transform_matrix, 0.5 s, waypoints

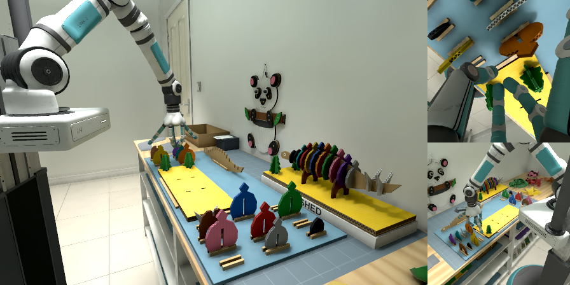R 388 396 123, 2 -1 -100, 29 -96 2, 14, tips 0 -15 147, 112 -36 130, 8 12 146, -9 12 147, -111 -36 131. Base. Camera 435 -670 371, 12 97 -22, 99 -13 -1
matrix: 0.957 0.291 0.020 0.388 0.291 -0.957 -0.012 0.396 0.015 0.018 -1.000 0.123; gripper: 0.014; thumb: 0.000 -0.015 0.147; index: 0.112 -0.036 0.130; middle: 0.008 0.012 0.146; ring: -0.009 0.012 0.147; little: -0.111 -0.036 0.131
base: 0.000 0.000 0.000

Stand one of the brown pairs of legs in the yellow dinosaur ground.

matrix: 0.957 0.291 0.006 0.286 0.291 -0.957 0.001 0.524 0.006 0.001 -1.000 0.110; gripper: 0.013; index: 0.113 -0.037 0.129; middle: 0.009 0.012 0.146; ring: -0.009 0.011 0.146; little: -0.113 -0.037 0.129
